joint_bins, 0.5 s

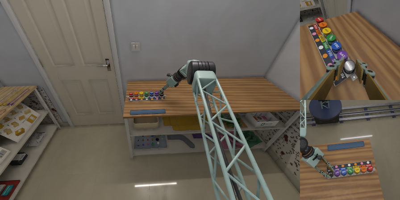R joints 8 78 43 44 47 -85, 1218 4 73, 38 46 -80, 77 -64 0, 42. Torso joints 208. Camera 66 204 870, 78 -5 -62, -6 -100 0

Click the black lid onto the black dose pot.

127 134 120 122 130 134 46 128
